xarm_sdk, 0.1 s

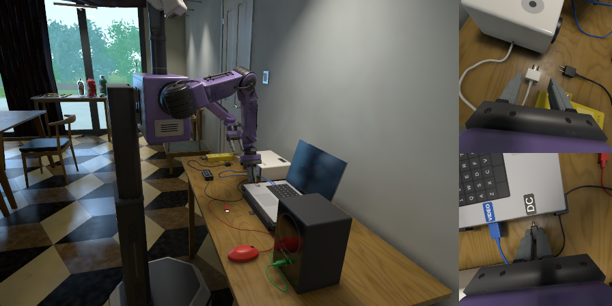R 453 -114 57, -6 -39 -92, -99 13 0, 12. L 576 294 76, 3 -61 -79, -100 -5 0, 54. Base. Camera -166 -1139 585, 41 86 -31, 91 -42 3
right.set_servo_cartesian([452.7, -113.9, 56.7, 179.7, -23.1, -97.3])
right.set_gripper_position(106)
left.set_servo_cartesian([575.6, 293.6, 76.1, 179.7, -37.6, -86.8])
left.set_gripper_position(485)
base.move(0.0, 0.0, 0.0)

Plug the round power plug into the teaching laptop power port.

right.set_servo_cartesian([451.5, -117.7, 56.5, 180.2, -23.3, -98.0])
right.set_gripper_position(0)
left.set_servo_cartesian([575.7, 293.5, 76.1, 179.7, -37.6, -86.8])
